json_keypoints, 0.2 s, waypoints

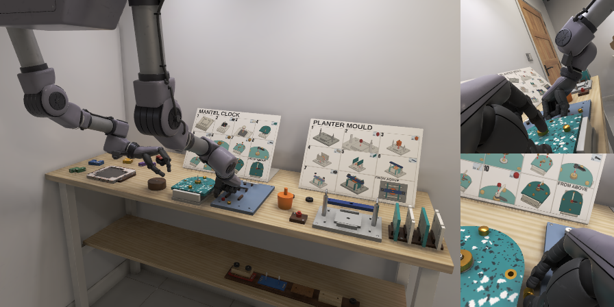R 442 -210 16, 8 40 -91, 98 -18 1, 1, tips 15 34 124, 21 57 125, 5 44 68, -11 41 61, -27 39 55. L 379 -18 95, 1 -65 -76, -43 68 -59, 6, tips 15 -32 124, 22 -61 125, 5 -44 74, -11 -40 66, -27 -38 59. Base. Camera -583 -695 511, 88 38 -28, 40 -92 2
{"right": {"points": [433.0, -257.2, 125.9, 432.2, -207.8, 16.1, 452.7, -211.5, 16.2], "thumb": [15.1, 34.2, 123.9], "index": [21.3, 56.5, 125.1], "middle": [5.0, 43.6, 68.1], "ring": [-11.5, 40.8, 60.6], "little": [-27.3, 38.6, 54.8]}, "left": {"points": [378.1, 59.7, 186.2, 373.5, -9.2, 87.2, 384.6, -26.8, 102.3], "thumb": [14.9, -31.6, 124.3], "index": [21.7, -60.9, 125.0], "middle": [5.0, -43.7, 73.9], "ring": [-11.3, -40.5, 65.9], "little": [-27.1, -38.1, 59.2]}, "base": [0.0, 0.0, 0.000]}

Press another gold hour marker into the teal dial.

{"right": {"points": [444.5, -253.7, 125.6, 443.9, -205.3, 15.3, 463.9, -208.8, 15.5], "thumb": [15.5, 38.5, 122.7], "index": [20.6, 54.0, 123.7], "middle": [5.0, 43.6, 67.5], "ring": [-11.6, 40.7, 60.7], "little": [-27.1, 38.7, 54.7]}, "left": {"points": [378.5, 59.9, 186.4, 374.1, -9.2, 87.5, 385.0, -26.5, 102.4], "thumb": [14.9, -31.9, 124.2], "index": [21.8, -60.9, 125.0], "middle": [5.0, -43.8, 73.8], "ring": [-11.4, -40.5, 66.0], "little": [-27.2, -38.0, 58.4]}, "base": [0.1, 0.5, 0.000]}
